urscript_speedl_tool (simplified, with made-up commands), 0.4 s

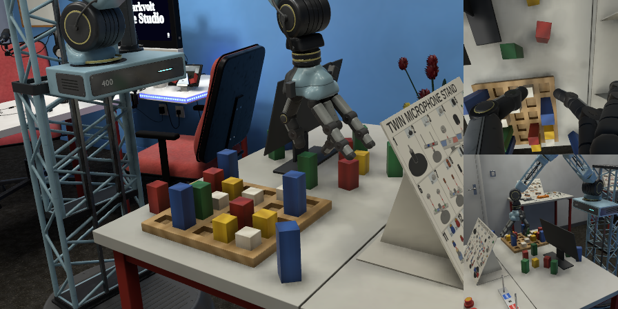R 154 352 1120, 5 100 6, 68 1 -73, 49, tips 0 -37 175, 30 125 157, 0 35 178, -30 120 161. Camera 1302, -2 31 95, 100 7 0

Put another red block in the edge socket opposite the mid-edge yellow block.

speedl(in_tool([0.207, 0.009, 0.069, -0.01, -0.14, 0.12]), a=5)
rq_move(172)
set_thumb([0.000, 0.000, 0.000])
set_index([0.000, 0.000, 0.000])
set_middle([0.000, 0.000, 0.000])
set_ring([0.000, -0.002, 0.002])
